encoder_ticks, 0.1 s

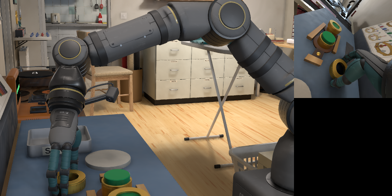R joints 24 38 26 74 21 62 -83, 561 18 34, 0 0 -100, 33 94 0, 67, tips 12 -1 104, 18 79 106, 4 79 105. Torso joints 397. Camera 585 605 306, -26 -94 -23, -96 26 1
2317,2476,2342,2893,2284,2757,1101,67,12,-1,104,18,79,106,4,79,105,397

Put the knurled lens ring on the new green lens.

2317,2476,2343,2893,2284,2757,1101,49,12,11,104,18,69,106,4,68,105,397
